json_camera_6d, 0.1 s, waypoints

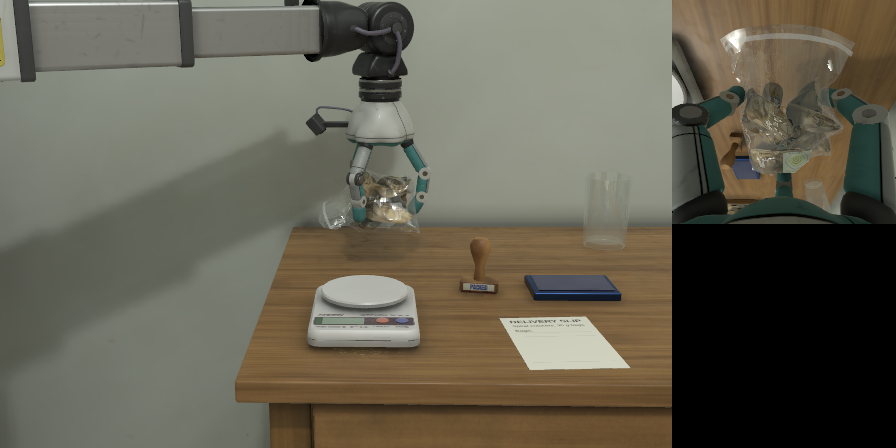R 62 -29 1198, 0 97 26, 53 -22 82, 86, tips 0 -55 147, 43 26 147, -41 24 147. Camera 1117, -1 -97 -25
{"arm": {"position": [0.062, -0.029, 1.198], "rotation": [-0.846, -0.133, 0.517, 0.534, -0.220, 0.816], "gripper": 0.086, "thumb": [0.000, -0.055, 0.147], "index": [0.043, 0.026, 0.147], "middle": [-0.041, 0.024, 0.147]}}

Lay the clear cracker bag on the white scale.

{"arm": {"position": [0.058, -0.015, 1.145], "rotation": [-0.841, -0.127, 0.526, 0.541, -0.220, 0.812], "gripper": 0.071, "thumb": [0.000, -0.052, 0.147], "index": [0.040, 0.023, 0.147], "middle": [-0.040, 0.024, 0.147]}}
